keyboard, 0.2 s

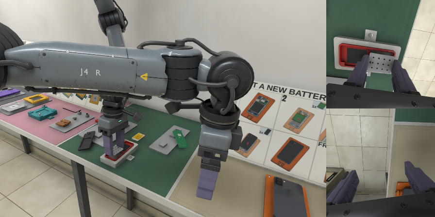R 107 290 313, -1 100 0, 26 0 97, 94. L -144 425 562, 1 100 -9, -47 -8 -88, 47. Base. Camera 470, 2 43 90, 100 -6 0

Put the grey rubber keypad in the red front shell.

L> d1 f7 x4
